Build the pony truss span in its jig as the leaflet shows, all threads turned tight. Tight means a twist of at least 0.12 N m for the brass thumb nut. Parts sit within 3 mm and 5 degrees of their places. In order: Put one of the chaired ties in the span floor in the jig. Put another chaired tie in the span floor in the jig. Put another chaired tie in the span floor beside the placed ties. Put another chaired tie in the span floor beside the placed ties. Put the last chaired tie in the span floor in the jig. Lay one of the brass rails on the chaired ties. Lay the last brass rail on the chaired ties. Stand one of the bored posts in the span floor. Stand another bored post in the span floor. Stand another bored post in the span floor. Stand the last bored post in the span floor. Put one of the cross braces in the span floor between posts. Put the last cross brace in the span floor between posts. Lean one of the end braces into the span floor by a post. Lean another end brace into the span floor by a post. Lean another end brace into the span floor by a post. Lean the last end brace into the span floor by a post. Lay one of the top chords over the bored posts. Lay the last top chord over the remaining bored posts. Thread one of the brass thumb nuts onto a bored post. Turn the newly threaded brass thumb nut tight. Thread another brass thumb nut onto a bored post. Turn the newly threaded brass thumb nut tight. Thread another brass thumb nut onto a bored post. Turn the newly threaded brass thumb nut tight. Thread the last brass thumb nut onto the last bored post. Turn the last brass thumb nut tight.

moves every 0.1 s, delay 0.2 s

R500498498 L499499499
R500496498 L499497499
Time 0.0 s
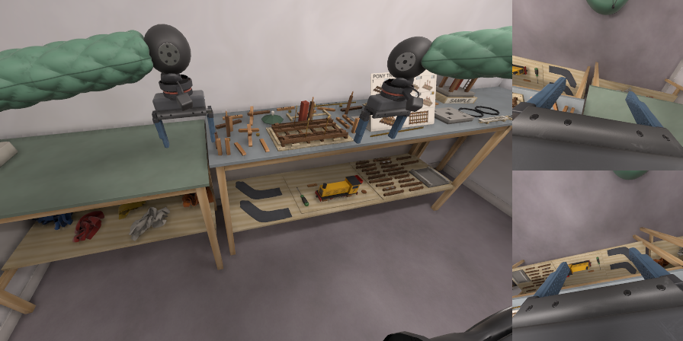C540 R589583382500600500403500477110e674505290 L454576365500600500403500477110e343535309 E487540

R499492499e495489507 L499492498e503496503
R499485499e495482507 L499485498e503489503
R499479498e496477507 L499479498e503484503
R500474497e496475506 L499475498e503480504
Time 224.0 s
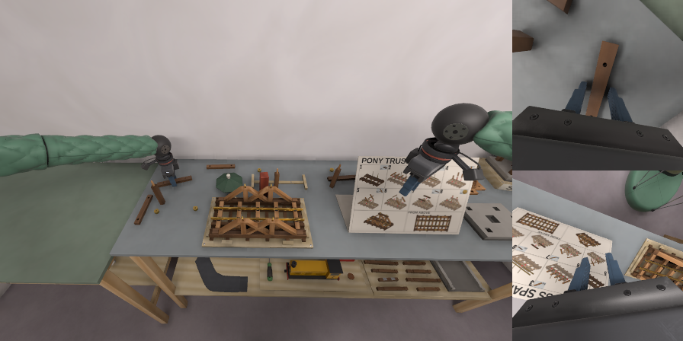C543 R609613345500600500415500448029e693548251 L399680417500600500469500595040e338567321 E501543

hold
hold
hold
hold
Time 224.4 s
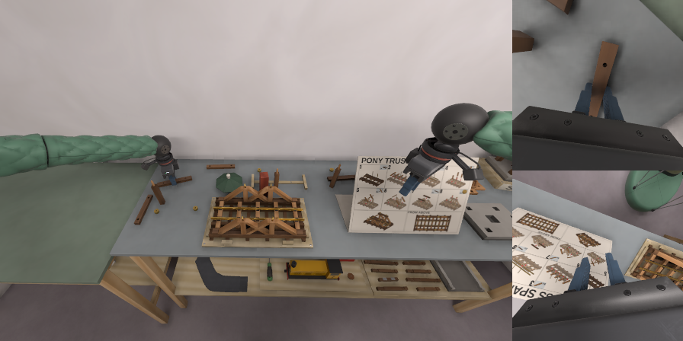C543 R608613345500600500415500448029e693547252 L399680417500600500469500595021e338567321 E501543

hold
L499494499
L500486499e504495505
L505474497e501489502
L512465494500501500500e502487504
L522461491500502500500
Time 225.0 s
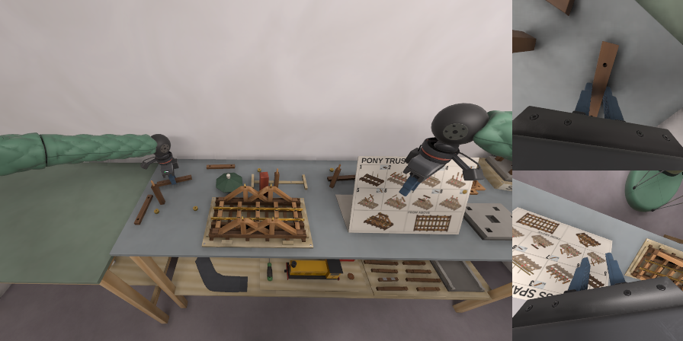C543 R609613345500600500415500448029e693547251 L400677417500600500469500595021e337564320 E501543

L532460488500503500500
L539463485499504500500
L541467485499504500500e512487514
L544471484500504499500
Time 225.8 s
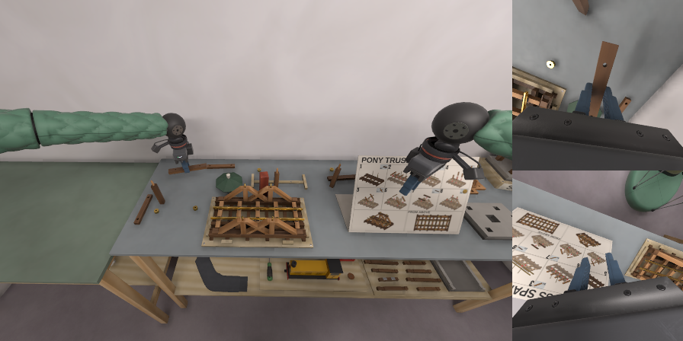C543 R608613345500600499415500448029e693547251 L429649406500600500478500598021e341552325 E501543

L547479482500504500500e524491522
L547481482500504499500e525495522
L547481482500505499500e526495522
L549484481499505500500e529497524
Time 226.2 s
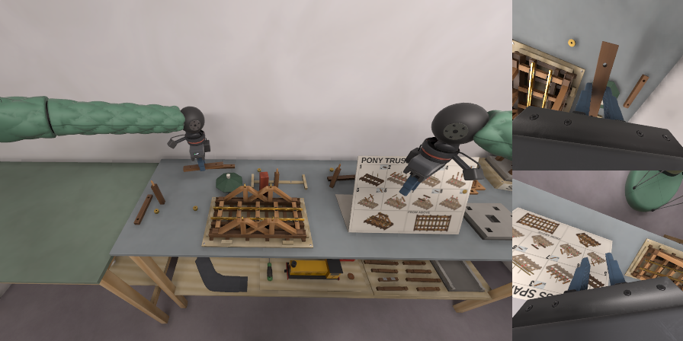C543 R608613345500600500415500448029e693547252 L449640400500600500484499599021e349548333 E501543

L550485481500505500500e534496526
L549488481500505500500e535496525
L549490481500505499500e536497524
L549495481500504499500
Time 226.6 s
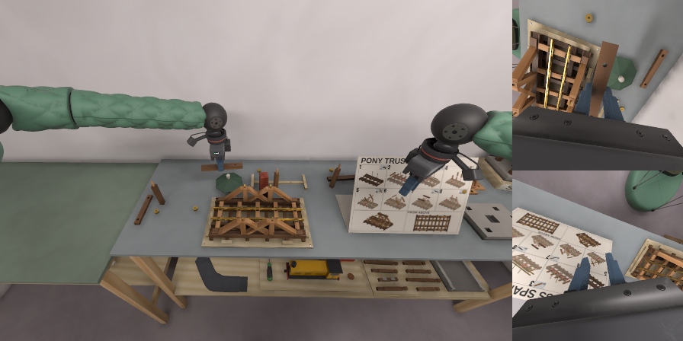C543 R608614345500600499415500448029e693548252 L470634392500600500492500600021e360545342 E501543

L548498482500504500500
L543508483500504500500
L535516486500504499500e533512518
L521520491e525513513
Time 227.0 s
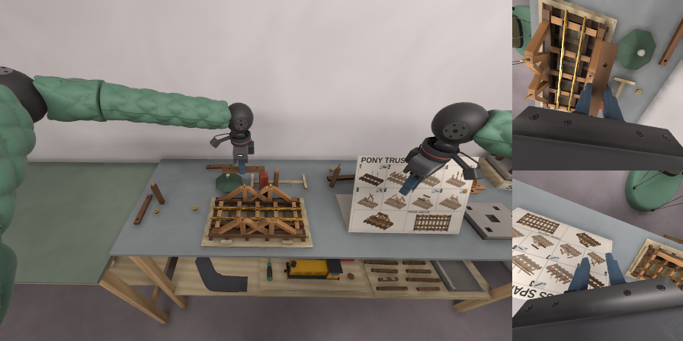C543 R608613345500600500415500448029e692547252 L491632385499600500498500600021e375546351 E501543

L508519496
L500513498
L498510498
L499504499
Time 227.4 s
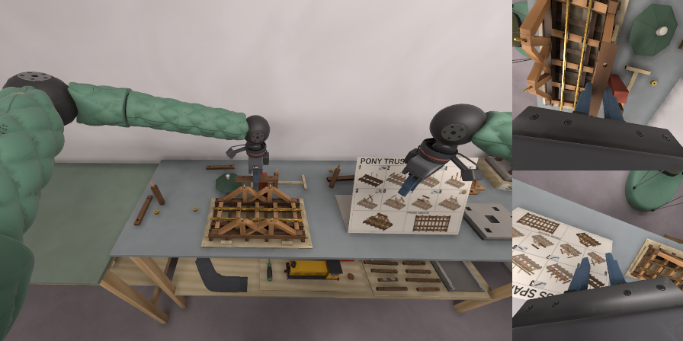C543 R607614345500600500415500448029e692547252 L498642382500600500501500600021e380551354 E501543

L499502499
L499501499
hold
hold
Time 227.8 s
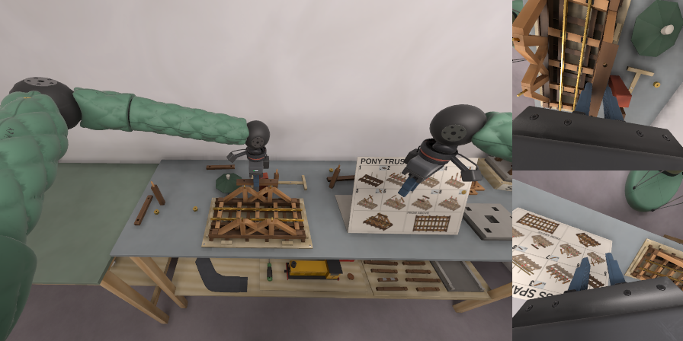C543 R608614345500600500415500448029e692547252 L499644382500600500501500600021e380552354 E501543

hold
hold
L499499499
hold
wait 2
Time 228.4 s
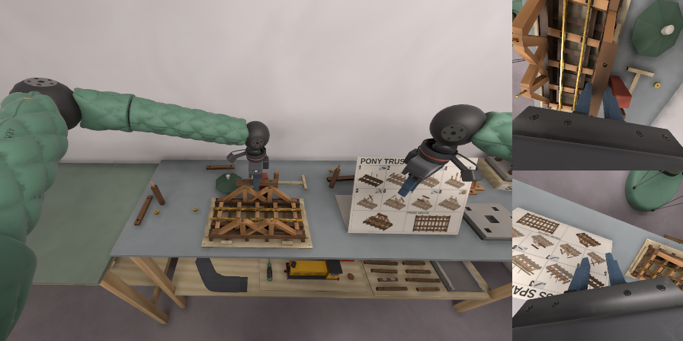C543 R608614345500600500415500448029e692547252 L499645382500600500501500600021e380552354 E501543

L499499499
L500500499
L500501499
L499501498
L499501498
L499501499
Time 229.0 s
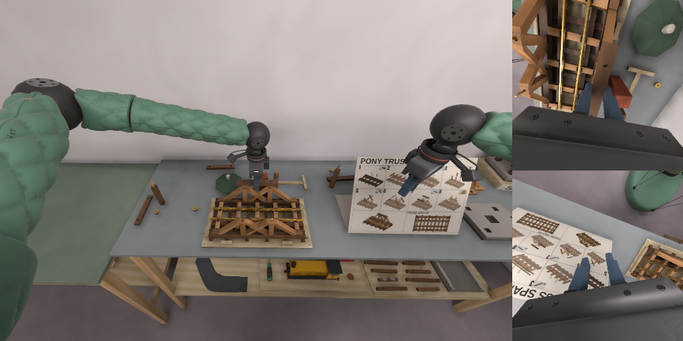C543 R608614345500600500415500448029e692547252 L499645382500600500501500600021e381553354 E501543

L499502499
L499503499
hold
hold
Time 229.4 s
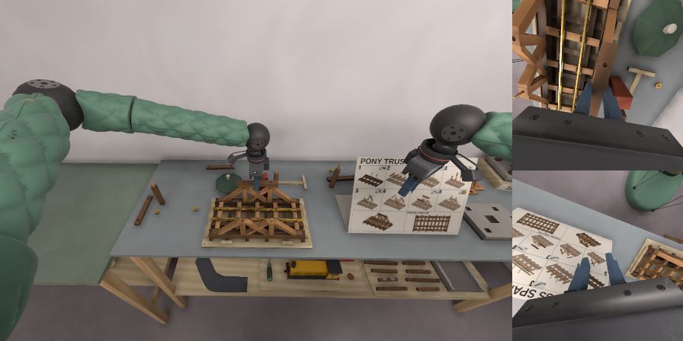C543 R608614345500600500415500448029e692547252 L499647382500600500501500600021e381554354 E501543

hold
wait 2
L498498498
hold
hold
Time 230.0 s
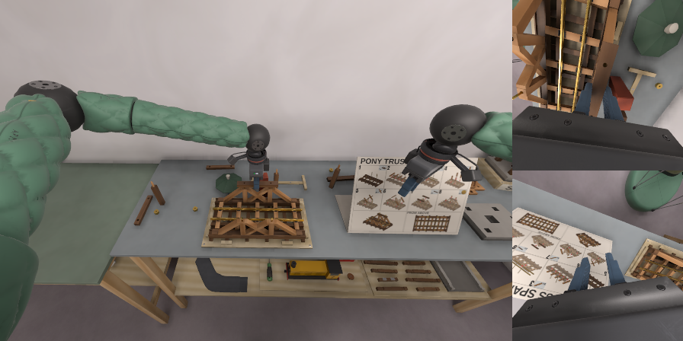C543 R608614345500600500415500448029e692547252 L499647382500600500501500600021e381554354 E501543

hold
L499505499
L499510499
L498510499
L499506499
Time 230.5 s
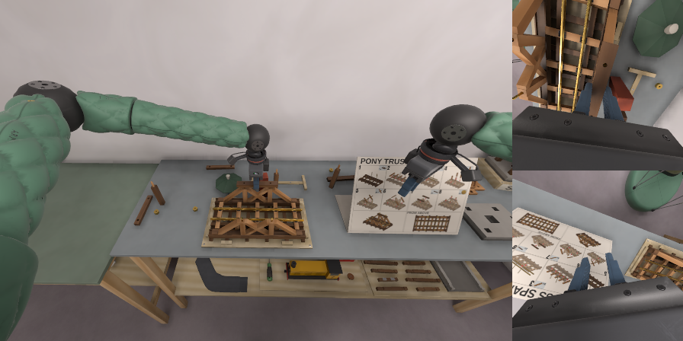C543 R608614345500600500415500448029e692547252 L499649382500600500501500600021e381555354 E501543

L499503499
hold
hold
L499499499500500500513
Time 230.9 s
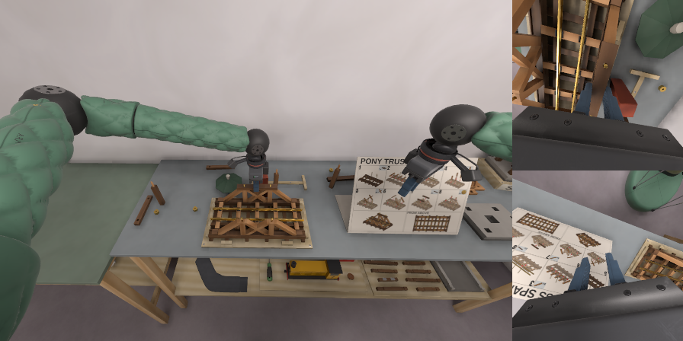C543 R608614345500600500415500448029e692547252 L499651382500600500501500600021e381556354 E501543

hold
hold
hold
R499497502500499500510 L499495499
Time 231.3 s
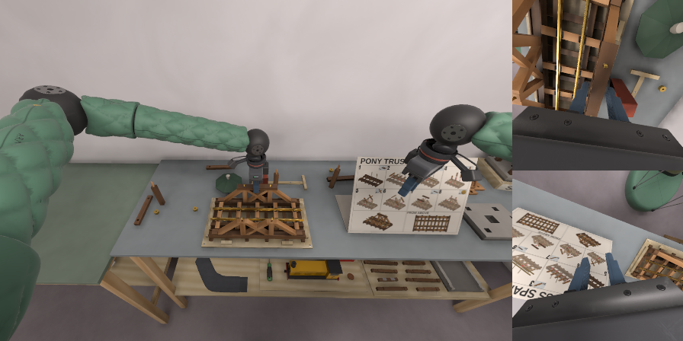C543 R608614345500600500415500448029e692547252 L499651382500600500501500600034e381556354 E501543

R499494508500496500500 L499488498e504494503
R499490519500492500500 L494478497500499500500e498487499
R499486532500487500500 L486467495500496500500
R498484541501483500500 L474462492500493500500
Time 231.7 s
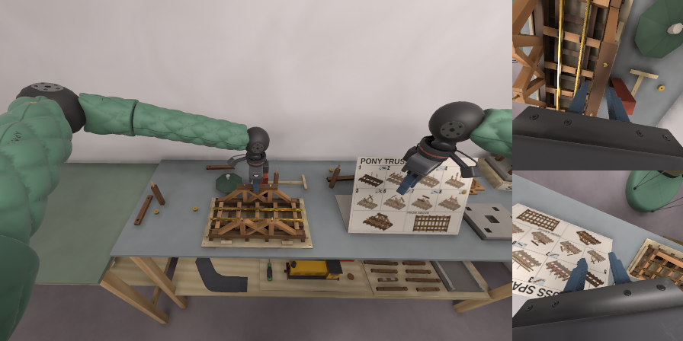C543 R608612349500600499418500443039e691546255 L498647382500600500501500600034e380553354 E501543

R498484545501481500500 L462466488500489500500
R499486546500480500500e485482543 L453472485500486500500e461487476
R499489546500481500500e483483543 L450477484500485500500e459489473
R500493547501481500500e482486543 L449481483500485500500e459492470
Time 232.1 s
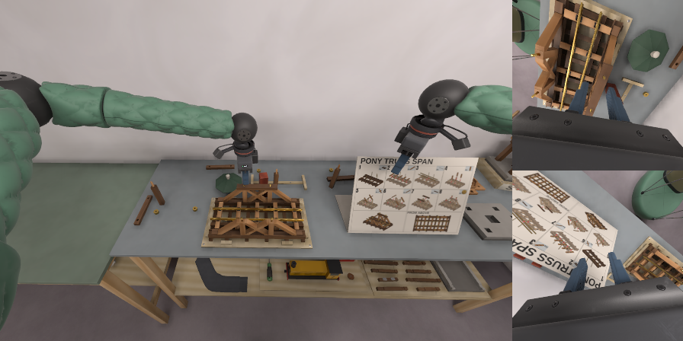C543 R608606368500600499436499423039e687539270 L484633377500600500486500599034e365545345 E501543

R500497547501480500500e481490543 L448483483500485500500e458495467
R500501546501480499500e480492543 L448486483499485500500e459497465
R500506547501480499500e479496543 L446487483499484500500
R500513546500481500500e477499544 L447489483500484501500
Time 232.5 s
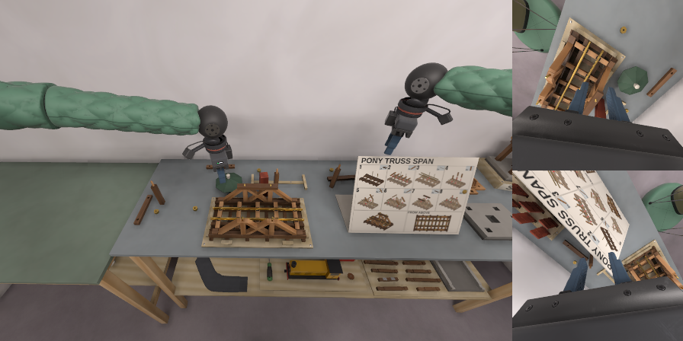C543 R608605388500600499461499408039e681534285 L463626371501600500464500593034e346541329 E501543

R500521545500481500500e476504544 L447489483500484501500
R500529543501482500500e475507543 L448490484500484500500
R500537538501484500500 L447491483499484500500
R500543532501487499500 L446491482499485500500
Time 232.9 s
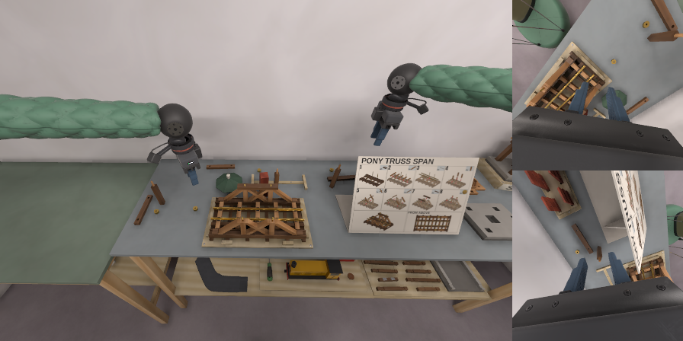C543 R609614408500600499488499401039e673534300 L441622364500600501443500582034e329542309 E501543

R500549525501489499500 L446491483500485500500
R500552518501492500500e481523529 L448491483500484501500e475506452
R501555512501494500500e482525526 L448491483500484501500e477506451
R501555508501496500500e483525524 L448490483500484500500e481508450
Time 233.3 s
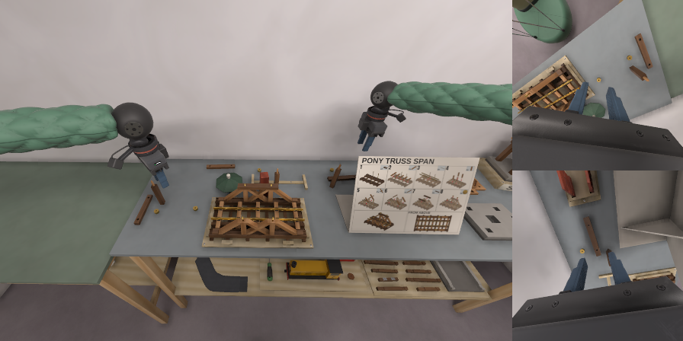C543 R609634420500600499505499400039e666542311 L419618357500600500426500567034e315545285 E501543

R501554504e485528520 L451491484500485500500
R500545502e487524516 L460490487500488501500
R501530500e489516513 L473490491500492501500
R502515500 L487493495499496500500
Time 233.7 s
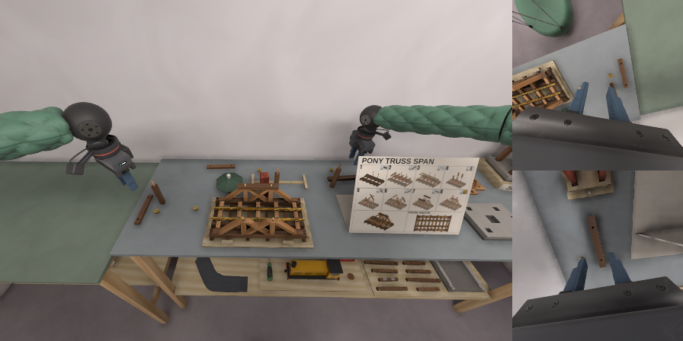C543 R609656423500600500508500400039e662552318 L399615351500600501413500550034e308549263 E501543

R501507498
L500498499
R501499499
hold
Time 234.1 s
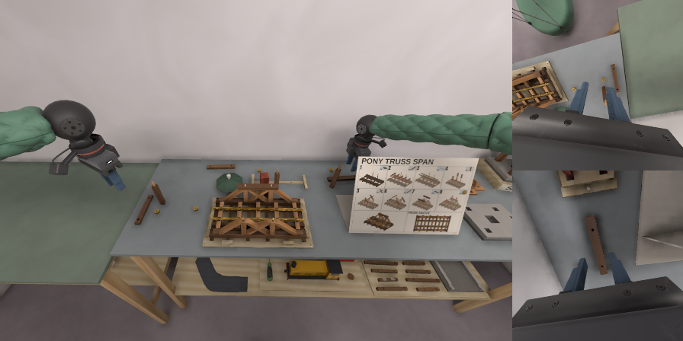C543 R609661423500600500508500400039e661553319 L395614350501600500412501547034e307550259 E501543

hold
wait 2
L502499499
R502499498 L503499499
L503498499
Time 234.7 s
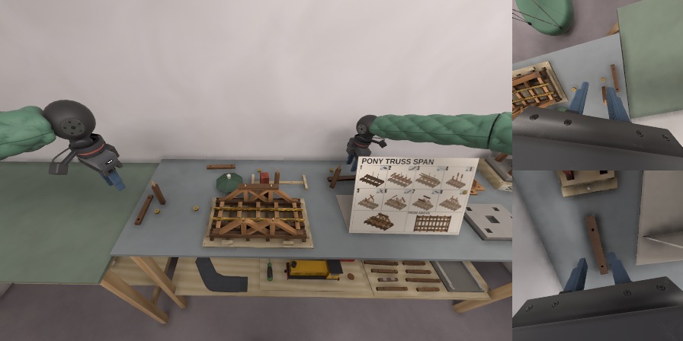C543 R609661423500600500508500400039e661553319 L395614350500600500412501547034e307550259 E501543

hold
hold
hold
Re492499509 Le502498508
R501499499500499500500e488489513
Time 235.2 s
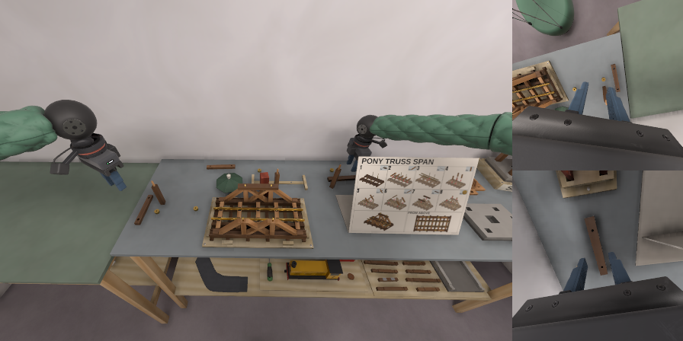C543 R610661423500600500508500400039e662553318 L396614350500600500412501547034e307550260 E501543

Re485480515
R500497500500500500500e483476516
Re482477516
Re480477517
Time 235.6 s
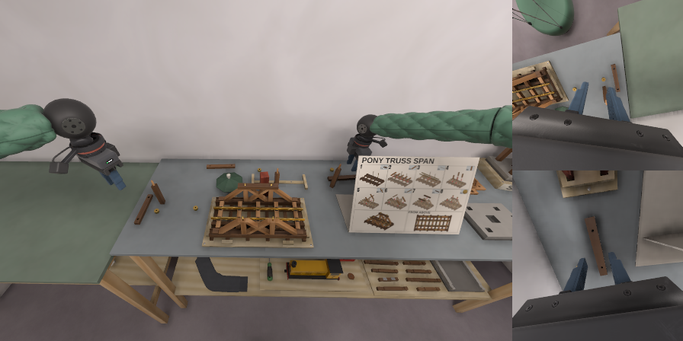C543 R610660423500600500509500400039e658544321 L396613350500600500412501547034e307549260 E501543

R501499498e480479516
Re478479517
Re476480518
Re477484517
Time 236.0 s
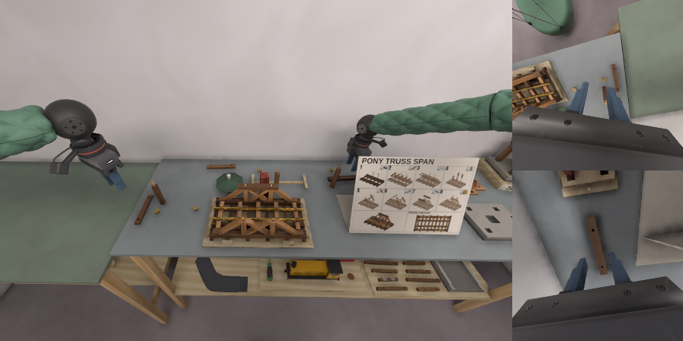C543 R610661423500600500509500400039e652533326 L396613350500600500412501547034e307550260 E501543

hold
hold
hold
R502500499
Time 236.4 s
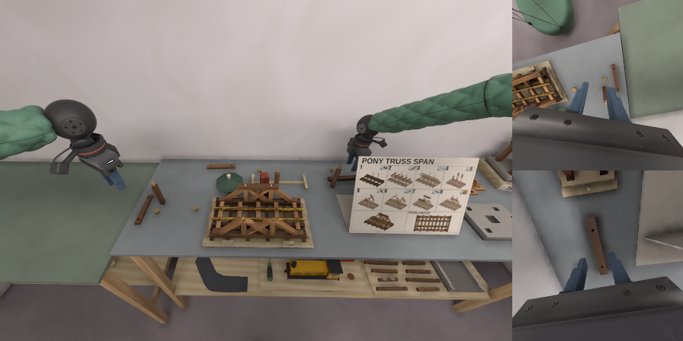C543 R610661423500600500509500400039e648528329 L396614350501600500412501547034e307550259 E501543

R501506499e498517506
R501512499e502525504
R501516498e505531502
R501514499e505532502
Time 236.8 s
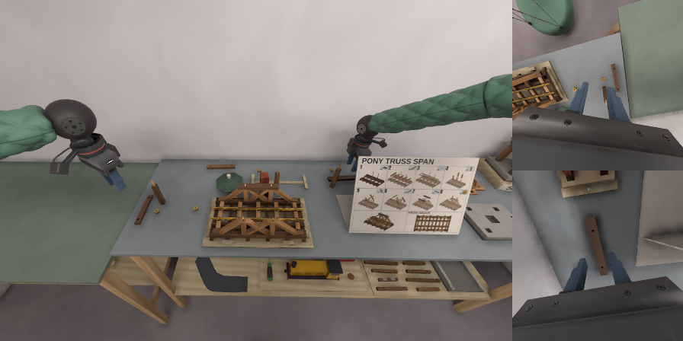C543 R610662423500600500509500400039e649531328 L396613350500600500412501547034e307549260 E501543

R502510498e503526502
R501504499e500516502
Re498511503
hold
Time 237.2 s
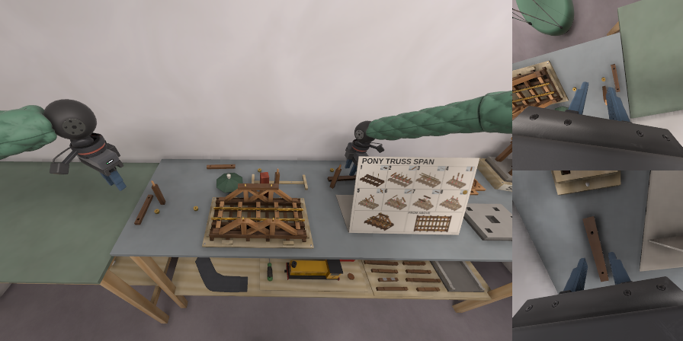C543 R610668423500600500509500400039e652540327 L396613350500600500412501547034e307550259 E501543

hold
hold
hold
R499505499e495515507
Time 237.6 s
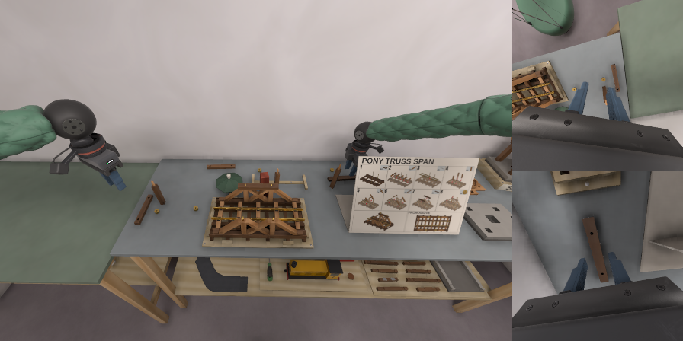C543 R610668423500600500509500400039e652540327 L396613350500600500412501547034e307550260 E501543

R497512499e498526505
R498522498e501537502
R500526499e501542502
R501522499e499535502 Le502498509
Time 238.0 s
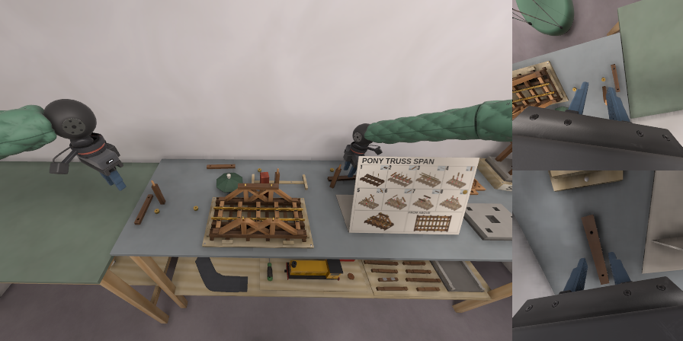C543 R609673423500600500509500400039e654548326 L396613350501600500412501547034e307549260 E501543

R501512499e497524503
hold
hold
R500498499
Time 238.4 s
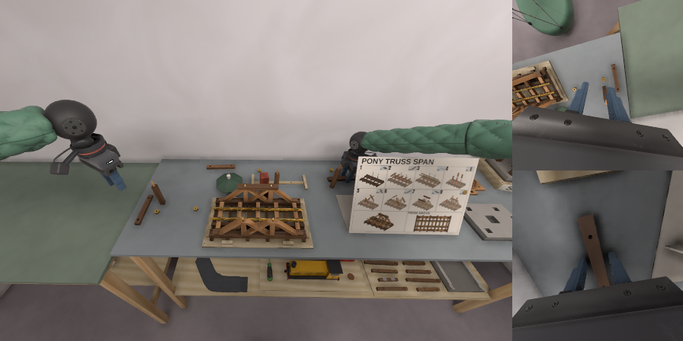C543 R609680423500600500509500400039e655557325 L396614350500600500412501547034e306550259 E501543

R501499499500500500460
R501500499
hold
hold
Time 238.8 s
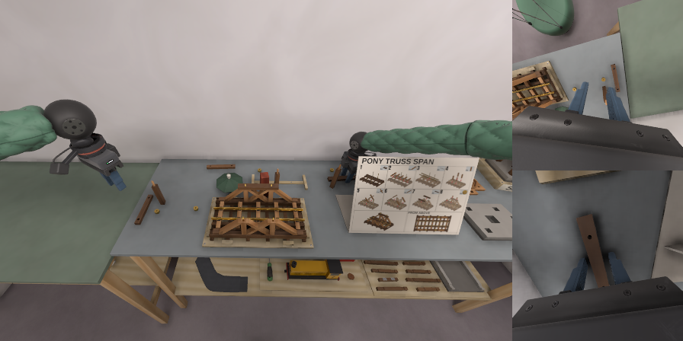C543 R609680423500600500509500400039e655557325 L396613350501600500412501547034e307550260 E501543

hold
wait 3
R500493499 L504505501501499500504
R501485499 L508512504501497500500
R501470499 L517521510500494501500
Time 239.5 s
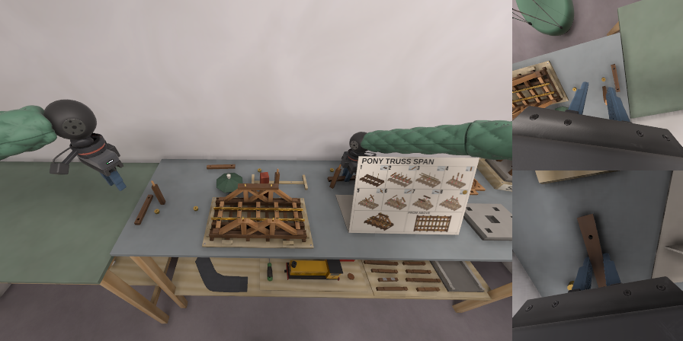C543 R609680423500600500509500400021e655557325 L396614350501600500412501547034e307550260 E501543

R500458499e503482496 L527527517500491501500
R500448499e503477496 L535529522500489500500
R498444497e504477494 L538530523500487500500
R495442494e504476493 L538531523500487500500
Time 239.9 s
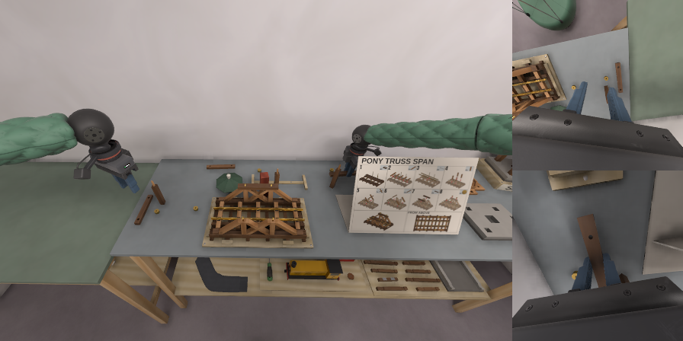C543 R609666423500600500509500400021e658548322 L404624356500600500407500538038e311549276 E501543

R491442491e503478494 L538531523501487500500
R486445488e501481496 L535532522501488500500
R481446485500501500500e500480496 L534535522501488500500
R475448481e498480498 L532539521501489499500
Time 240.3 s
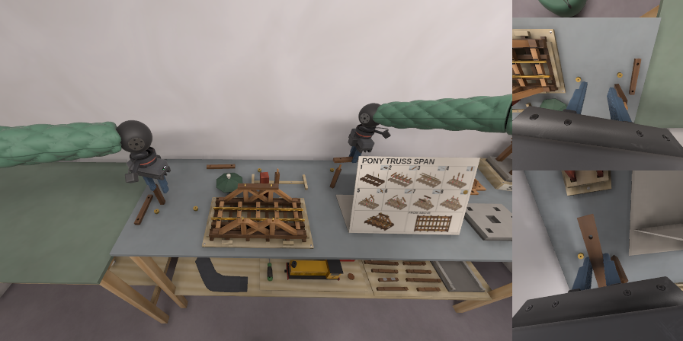C543 R606643420500600500509500400021e662538315 L419637366500600500402500520038e321549297 E501543

R472455478e497482499 L527541517501491499500
R467458475499501500500e496482500 L520544513500493500500
R465463473e494483502 L512542508500495500500
R460466470500501500500e493486504 L507533503
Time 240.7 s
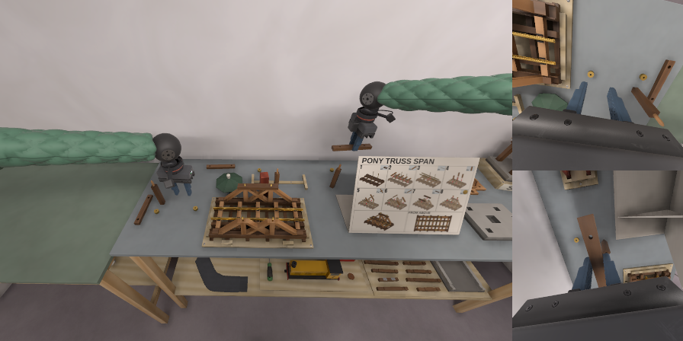C543 R595623413500600500508500400021e663528311 L432655375500600500400500505038e332556314 E501543

R459471469500501500500e491487506 L502519500
R457475468e489487509 L499508499
R456479467499501500500e486487512 L499504499
R455484466e485490514
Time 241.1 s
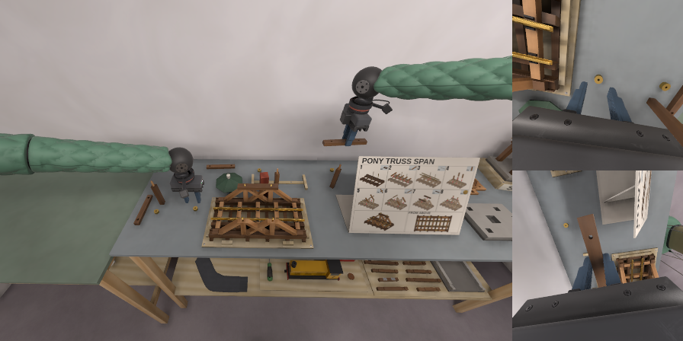C544 R578610400501600500506500400021e662521310 L435667376500600500400500501038e335560317 E501543

R455489466500501501500e484492515
R454492466500502501500e482491517 L500498499
R454495466e480491519
R453499464e476493522
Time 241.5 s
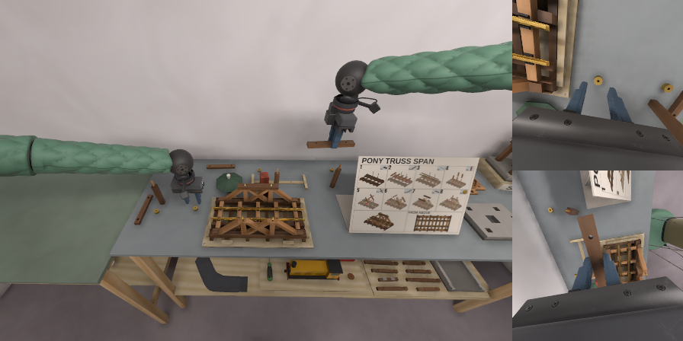C543 R560604387501600500504500400021e658516314 L435668377500600500400500501038e335561318 E501543

R455502465500501500500e475495523
R455505465e473496525
R455509465499501500500e469497528
R455513466499501501500e466500529
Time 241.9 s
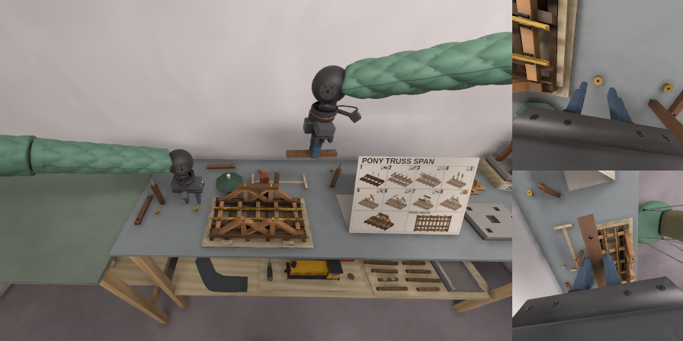C543 R540604372501600500502500400021e648511322 L435668377500600500400500501038e335561318 E501543

R456517467500502501500e464503530
R458521467e464506530
R461526468e461510531
R465531472500501500500e461515531
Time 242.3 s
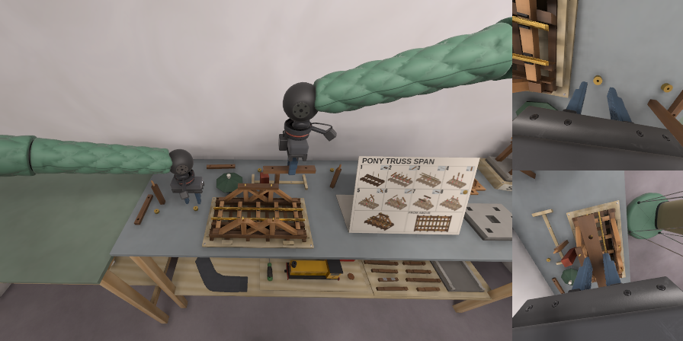C543 R521611358501600500500500400021e634510333 L435668377500600500400500501038e336561318 E501543

R468537474e460521531
R474543479e466526528
R482544484500501501500e472530523
R491537490e482527516
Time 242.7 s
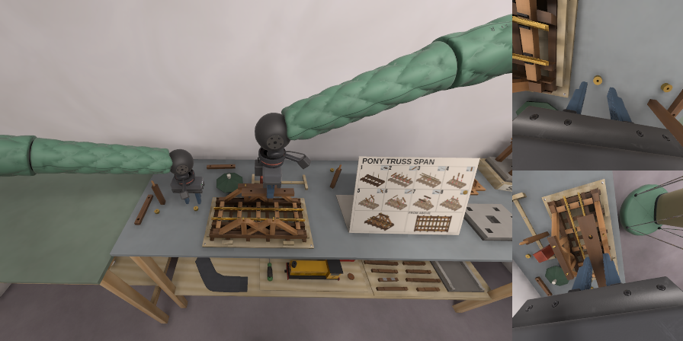C543 R507626347501600500499500400021e618517345 L435668377500600500400500501038e336561318 E501543

R497528495
R500518498
R501511498
R501506499
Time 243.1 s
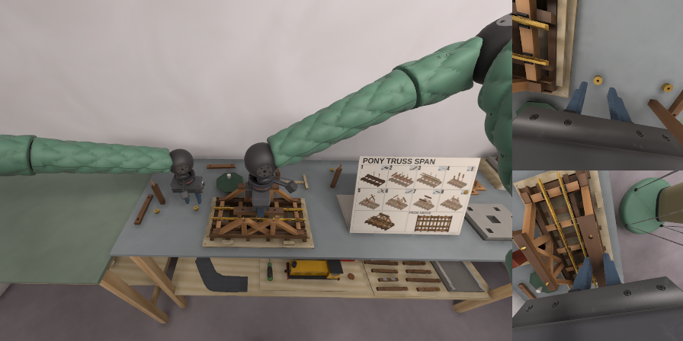C544 R503640344500600500498500400021e613525349 L435668376500600500400500501038e336560317 E501543

R501503499
R501501499
hold
hold
